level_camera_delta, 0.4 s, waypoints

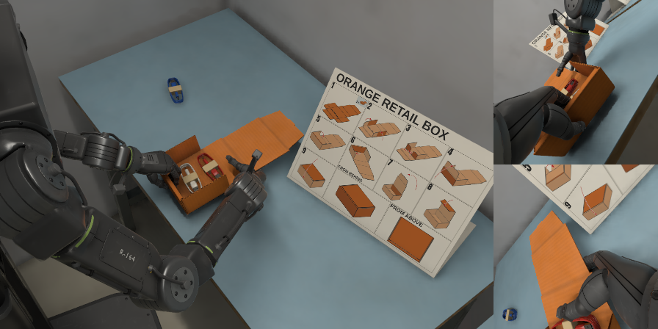R -15 1018 887, -49 24 84, 69 70 20, 64, tips 13 1 104, 18 78 106, 3 78 105, -11 78 102, -23 76 91. L -189 1041 842, 20 98 10, -93 22 -29, 5, tips 13 -32 104, 18 -50 105, 4 -48 104, -10 -45 102, -23 -47 92. Base. Camera 1878, 0 75 66, 100 0 0

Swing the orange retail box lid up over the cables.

R500500500500500500499t500500500i499499499m500500500r500500500l499503499 L504512502490500517495t499489496i500509497m500502499r499501500l500499500 B500500500
